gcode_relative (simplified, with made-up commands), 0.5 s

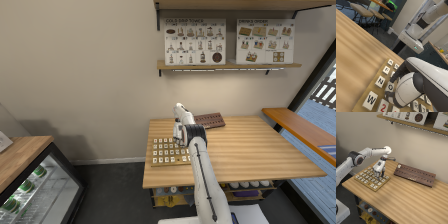R 660 -12 45, -1 -1 -100, -100 0 1, 16, tips 21 40 177, 22 94 179, 9 62 96, -14 57 86, -30 57 77. Base. Camera 31 150 805, 82 -6 -57, -7 -100 0

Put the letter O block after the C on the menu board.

G91 G1 X11.7 Y11.3 Z36.0 A14.5 B-5.1 C11.6 S1.3
M100 (middle) 0.2 0.9 -5.6
M100 (ring) -0.6 1.9 -4.3
M100 (little) -0.9 1.7 -4.0
